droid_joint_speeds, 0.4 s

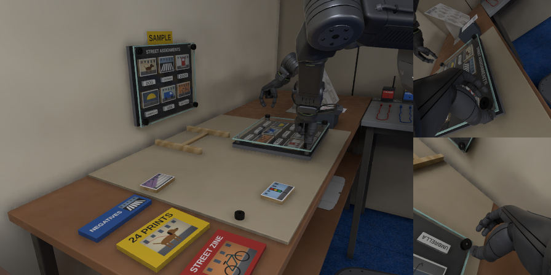R joints 93 67 -113 108 45 -58 81, 536 -346 101, 0 1 -100, 93 -36 0, 26, tips 12 20 104, 20 58 105, 5 59 105, -8 34 55, -18 33 50. L joints 102 27 -132 119 75 -16 7, 366 5 63, -1 1 -100, -3 100 1, 32, tips 13 -17 105, 20 -61 106, 5 -62 105, -8 -33 54, -18 -33 48. Torso joints 724. Base. Camera 391 951 394, 30 -90 -32, -95 -31 -2

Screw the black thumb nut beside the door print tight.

[0.00, 0.00, 0.00, -0.01, 0.00, 0.01, -0.01, 0.68, 0.000, 0.000, 0.000, 0.000, 0.000, 0.000, 0.000, 0.000, 0.000, 0.000, 0.000, 0.000, 0.000, 0.000, 0.000, -0.85, 0.09, 0.76, 0.40, -1.39, -1.72, 2.16, 0.66, 0.000, -0.007, 0.000, -0.001, 0.005, 0.000, 0.000, 0.004, 0.001, 0.000, 0.000, 0.000, -0.001, 0.000, 0.003, -0.001, 0.000, 0.000, 0.000]
